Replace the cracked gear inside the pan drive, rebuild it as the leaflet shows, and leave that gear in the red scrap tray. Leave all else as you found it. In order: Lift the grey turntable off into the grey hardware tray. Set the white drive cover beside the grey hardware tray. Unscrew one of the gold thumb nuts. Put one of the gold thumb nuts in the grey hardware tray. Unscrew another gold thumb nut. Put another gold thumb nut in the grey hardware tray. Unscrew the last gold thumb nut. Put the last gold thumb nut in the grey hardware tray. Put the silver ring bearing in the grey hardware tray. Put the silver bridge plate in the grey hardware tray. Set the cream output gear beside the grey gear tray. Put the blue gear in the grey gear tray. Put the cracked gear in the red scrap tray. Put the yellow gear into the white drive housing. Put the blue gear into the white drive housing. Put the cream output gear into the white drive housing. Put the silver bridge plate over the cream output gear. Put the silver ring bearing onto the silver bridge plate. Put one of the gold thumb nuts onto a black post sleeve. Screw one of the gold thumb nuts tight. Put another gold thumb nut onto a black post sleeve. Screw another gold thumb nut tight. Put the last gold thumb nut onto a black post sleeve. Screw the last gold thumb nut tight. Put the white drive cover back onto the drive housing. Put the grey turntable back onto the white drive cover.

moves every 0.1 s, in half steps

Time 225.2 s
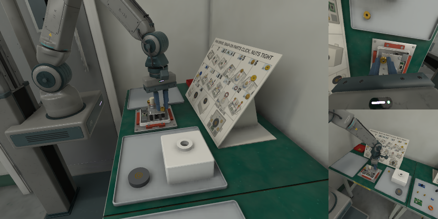C528 R492579402500600500406500465017e432461427

hold
hold
R500500500500508500500
R500502500500548500500
R500502500500588500500
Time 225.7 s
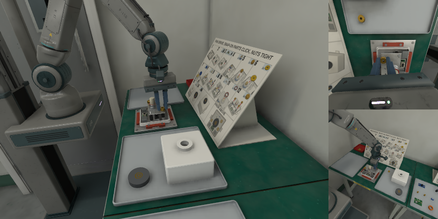C528 R492579402500600500401500489016e432462428

R500502500501606499500e510508533
R500502500501612499500
R500502500500612500500
R500502500500612500500
R500502500500612500500
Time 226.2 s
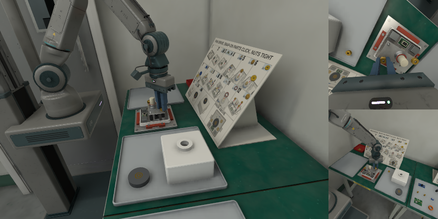C528 R492579402500600500440500580016e435464436

R500502500500612500500e514516542
R500502500500612500500
R500502500500612500500
R501502499500612500500
R501502499500612500500e517524545
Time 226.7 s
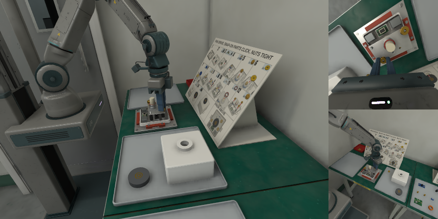C528 R492579402499600500539500592016e438468446

R501502499499612499500
R501502499499612499500
R501502499499612499500e518532547
R501502499499610499500
R501502499499610499500e520538545
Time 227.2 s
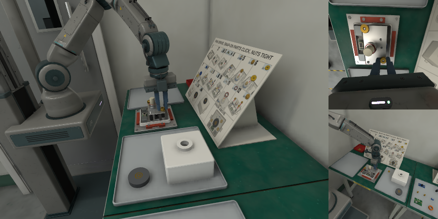C528 R492579402499600500599501513016e443476458

R501502499500612497500
R501502499500612497500e518542541
R501502499499612499500
R501502499499612499500
R501502499499606499500e517544534
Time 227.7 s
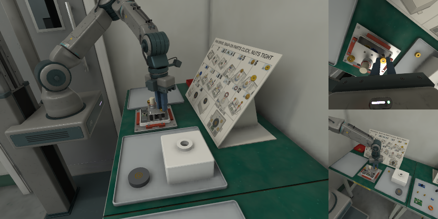C528 R492580402500600501561501421016e448486468

R500502500499582499500
R500502500499554499510
R500502500500528500500
hold
R501500499
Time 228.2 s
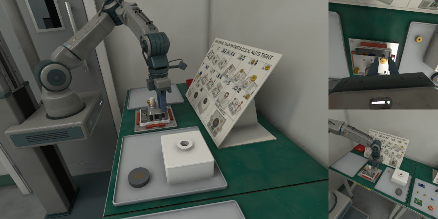C528 R492580402500600501530501405026e450492472

R500498500499492499500
R500500500499454499500
R500500500500412500500e487468479
R499500499501392501500
R499500499499390501500
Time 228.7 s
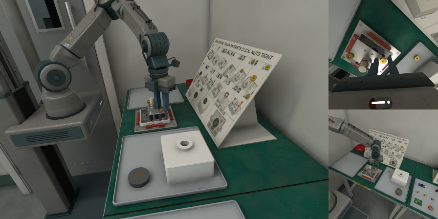C528 R492580402500600500582500443026e447486468

R500498500499390501500e483462466
R500498500500388500500
R500500500500388500500e484464462
R499500499500390500500
R500500500499390501500
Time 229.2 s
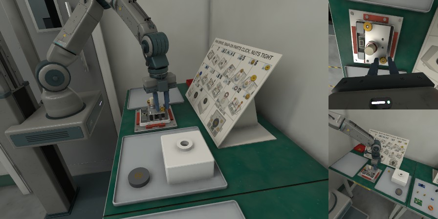C528 R492580402500600500591500542026e442475458

R500498500499390501500
R500498500499390501500e486474460
R500500500500390500500
R500500500501390501500
R500498500500390503500e487484462
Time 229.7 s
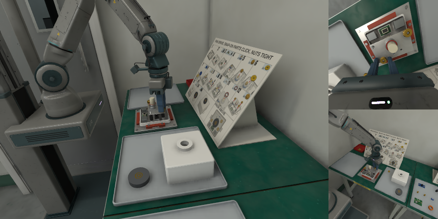C528 R492580401500600500509500600026e438467445

R500500500499390501500
R500500500500390500500
R499500499500390500500e489486466
R500500500500390500500
R500500503500388500500
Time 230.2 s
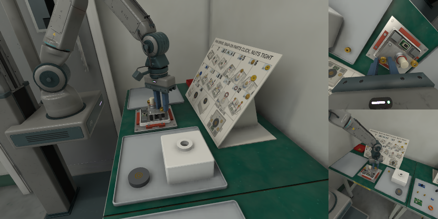C528 R492580402500600500419500558026e435464436

R499498499500388500500
R499500499500390500500e493494473
R500500500499396501500
R501500501499418501500
R500498500500446500500
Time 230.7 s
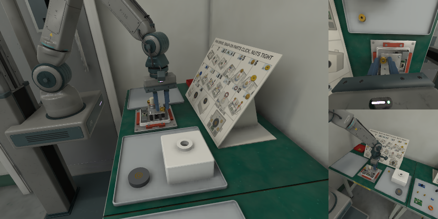C528 R492580402500600500404500472026e433462428

R500500500501474499500
hold
R500500500500500500500
R500500500500500500474
hold
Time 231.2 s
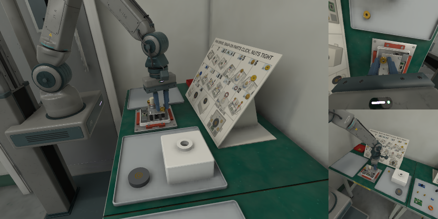C528 R492580402500600500406500465017e432462427

hold
hold
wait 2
R500500500500544500500
R500500500500588500500
R500500500500602500500
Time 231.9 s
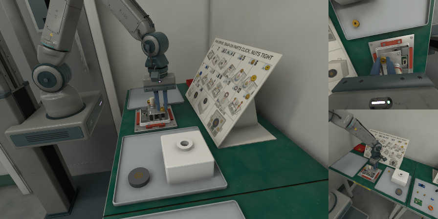C528 R492580402500600500400500507016e433462429

R500500500500602500500e511508534
R500500500500602500500
R500500500500604500500
R500500500500604500500
R500500500500602500500e511514537
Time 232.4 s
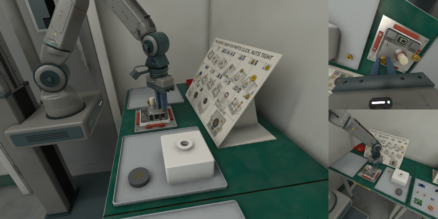C528 R492580402500600500449500586016e435464437

R500500500501602499500
R500500500499604499500
R500500500500604500500
R500500500500602500500e516520541
R500500500499602499500
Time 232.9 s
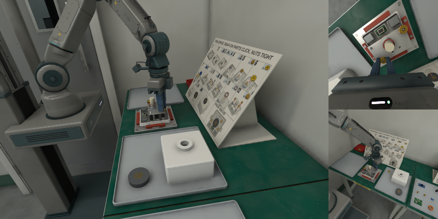C528 R492580402500600500542500591016e439469448

R501500499499604499500
R501500499500604500500e516528541
R500500500501602499500
R500500500499602499500e517532542
R500500500499602499500
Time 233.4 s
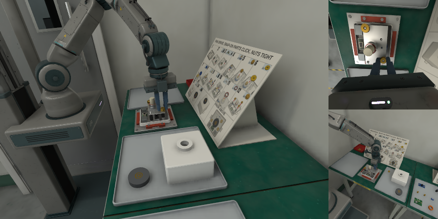C528 R492580402500600500599500516016e443476459

R500500500499604499500
R500500500501604499500e516538538
R500500500500602497500
R500500500499600499500
R501500499500584500500
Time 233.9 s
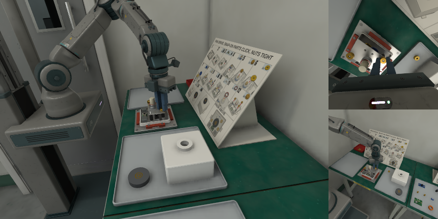C528 R492580402500600500570500429016e447486468

R501500499500566500500e513528521
R501500499499548499500
R500500500499536499500
R500500500500530500500
R500500500500528500500
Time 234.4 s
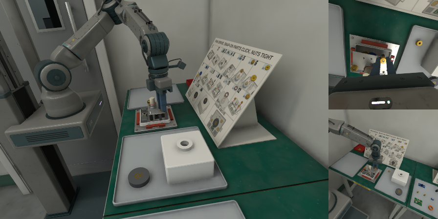C528 R492580402500600500538500408016e449491472

R500500500500530500500
R500500500500528500500
R500500500500522500500
R500500500500516500500
R500500500500500500500
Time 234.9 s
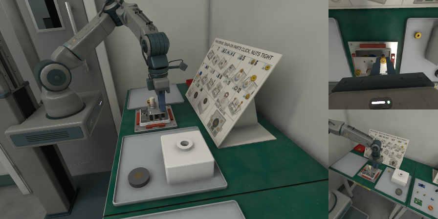C528 R492580402500600500520500402016e450493473

hold
hold
hold
hold
R500500500500498500514
hold
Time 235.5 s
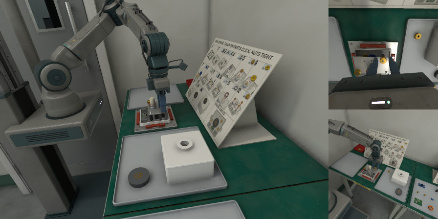C528 R492580402500600500523500403030e450492473

hold
hold
R500482500
R501466499500496500500
R504468493500476500500
R511478483500452500500
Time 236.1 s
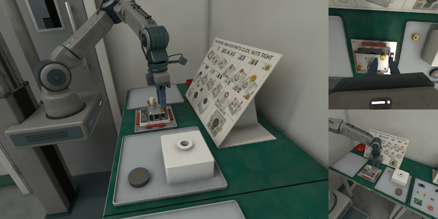C528 R493575401500600500530500405030e448489472

R523482469500428500500e506476460
R531484458500410500500e514478446
R538488448500404500500
R541496442500404500500
R542506441499402501500
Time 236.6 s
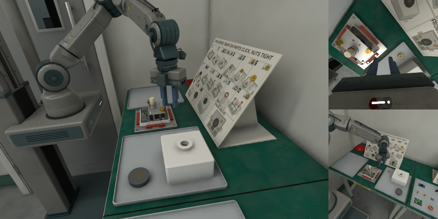C528 R501571389500600500590500456030e452483456

R541514445500402500500e528504432
R537526452500404500500
R531536458500404500500
R524542467500402500500
R517544477499402499500e511506458
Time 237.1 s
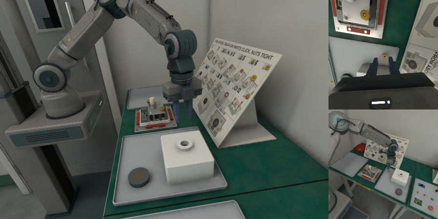C528 R510579377499600500590501545030e459485438

R510536487499404499500e506502466
R503528494500404500500e500496469
R500520497500402500500e494490469
R500516500500406500500e493488470
R500510500500420500500e493490476
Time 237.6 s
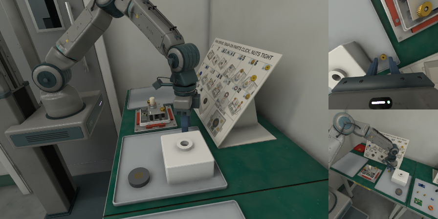C528 R512587375500600500520500598030e458484429

R500506500500436500500
R500506500500460500500
R500504500500482500500
hold
hold
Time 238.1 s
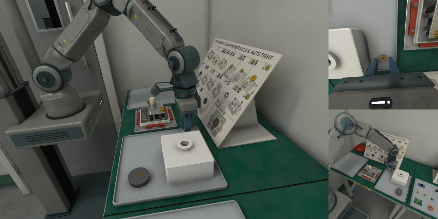C528 R512588375500600500487500599030e457483426

R500500500500500500500
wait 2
R500510500
R501522501
R501522501
R500514500
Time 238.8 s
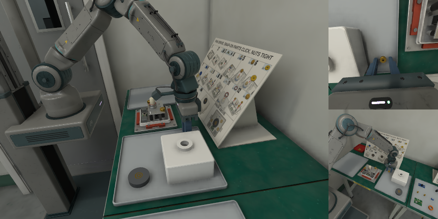C528 R512592375500600500487500599030e459484426

R499508499
hold
R500502500
R500500500499500501470
hold
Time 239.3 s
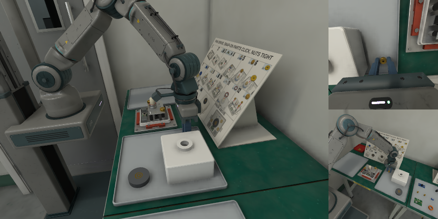C528 R512593375500600500487500599018e459485426

hold
hold
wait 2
R500490500
R499478501500496500500
R493456507500476500500
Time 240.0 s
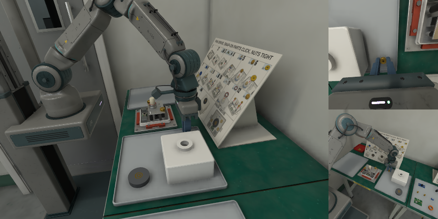C528 R512589375500600500483500599017e458484426

R484438513500450500500
R466432523500424500500
R448438535500408500500e428432502
R436452547501402501500
R429466554500400503500
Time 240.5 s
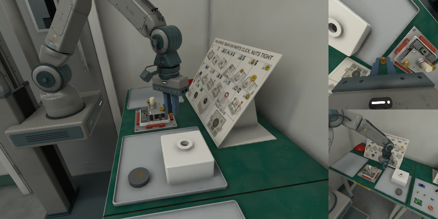C528 R499574384500600500419500558017e442468426

R425480552499400501500
R424490554500400500500
R434502550501400501500
R446512540500402503500
R468518524499416501500
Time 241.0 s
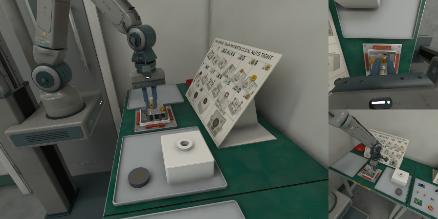C528 R482574397500600500405500470017e423457424

R487518510500434500500e499500496
R497512503501460501500
R500508500501482501500
R500504500500494500500
hold
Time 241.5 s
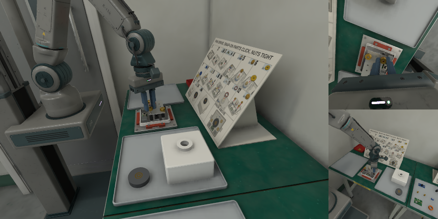C528 R481576397500600500416500446017e423457423

R500500500
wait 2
R500502500
R500504500
R500506500
R499508499
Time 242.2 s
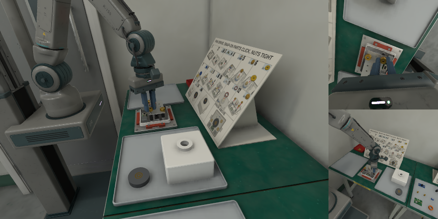C528 R481577397500600500416500446017e423457423

R499508499
R500508500
R500508500
R500506500
hold
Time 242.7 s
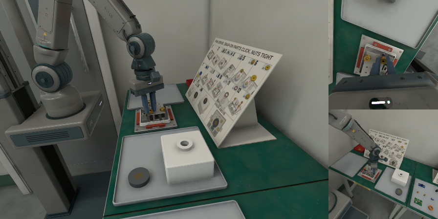C528 R481579397500600500416500446017e425458423

hold
R500500500499544499500
R500500500499588499500
R500500500500606500500
R500500500501606499500e511504525
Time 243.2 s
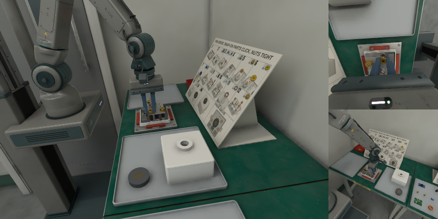C528 R481579397500600500400500495017e426458426

R500500500501606499500
R500500500500606500500
R501500499500606500500
R501500499500608500500
R501500499500608500500e511510534
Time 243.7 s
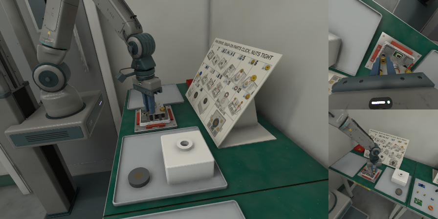C528 R481579397499600500443500582017e428460433

R501500499499606499500
R501500499499606499500
R501500499500608497500e516514538
R501500499500608497500
R501500499499606499500
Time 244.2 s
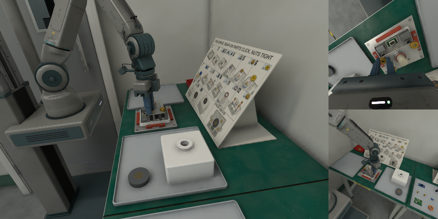C528 R481579398500600500539500592016e432463443

R501500499500606500500
R501500499500608500500e521524544
R501500499499608499500
R500500497499606499500
R500500497500606500500e524536547
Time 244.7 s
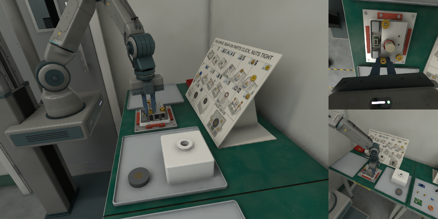C528 R481579398500600500599500517016e437469454

R500500497500608500500
R500500497499608499500
R500500497499606499500
R500500497499606499500e524546544
R500500497499602499500
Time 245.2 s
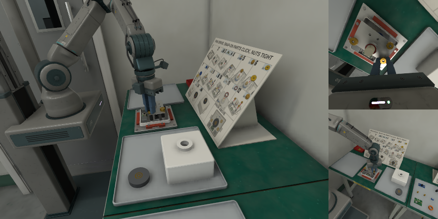C528 R481579398500600501567501426016e443480465

R500500497499580499500
R499500499500554500510
R500500500500528500500
hold
hold
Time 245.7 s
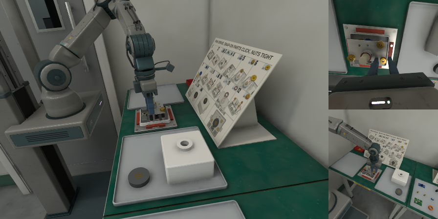C528 R481579398500600501528501404026e446485469

R499502499500492500500
R499500499500454500500
R499500499499412501500e483468475
R499500499499392501500
R500500500500390500500e479458462
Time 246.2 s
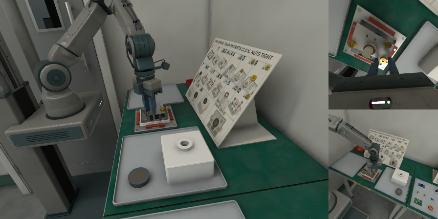C528 R481580397500600500574500433026e443479464

R500498500500390500500
R500500500500390500500
R501500499500390500500
R500498497500390500500e480470458
R500498500499388501500
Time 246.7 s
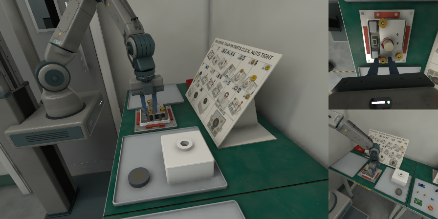C528 R481579397500600500595500530026e437468452

R499500501499388501500
R500500500500390500500
R500500500500390500500
R500500500499390501500e486484463
R500498500499390501500
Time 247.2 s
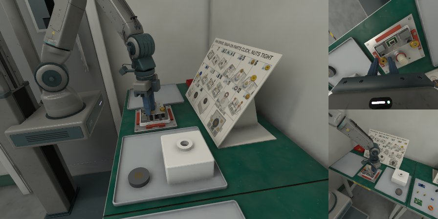C528 R481580397500600500522500598026e431462440

R500498500500390500500
R499500499500390500500e487490467
R500500500499390501500
R501500501499390501500
R501498499500390500500
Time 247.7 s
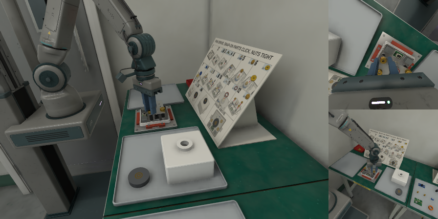C528 R481579398500600499427500568026e428459431

R499500499500390500500
R500500500499390501500
R500500500499394501500e493498482
R500500500500418500500
R499500501500446500500
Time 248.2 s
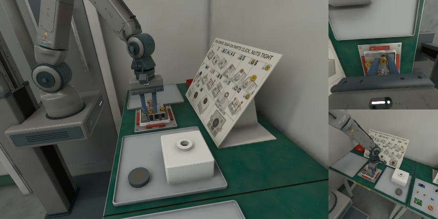C528 R481579397500600500402500479026e425458425

R500498500500474500500
hold
hold
R500500500500500500474
hold
